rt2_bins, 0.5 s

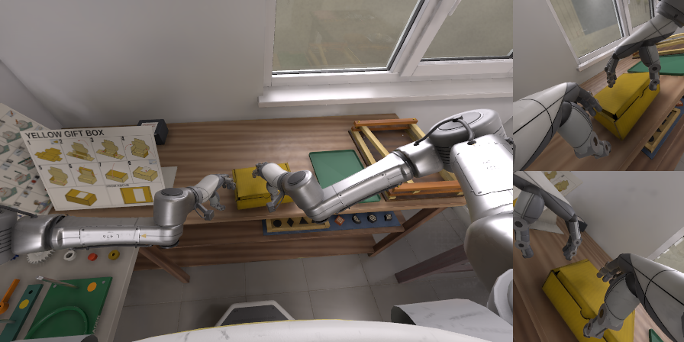R 537 -64 103, 21 9 -97, 87 43 23, 91, tips 10 -3 134, 25 105 136, 6 104 136, -11 106 132. L 510 67 95, 12 -32 -94, -91 34 -23, 59, tips 12 -13 134, 25 -89 135, 6 -88 135, -11 -89 132. Base. Camera 131 -6 701, 62 -5 -78, -8 -100 0

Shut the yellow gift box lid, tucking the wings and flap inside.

0 133 133 128 142 105 119 31 128 128 128 128 128 128 128 128 128 128 128 128 125 123 107 129 133 129 108 128 128 128 128 128 128 128 128 128 128 128 128 128 128 128
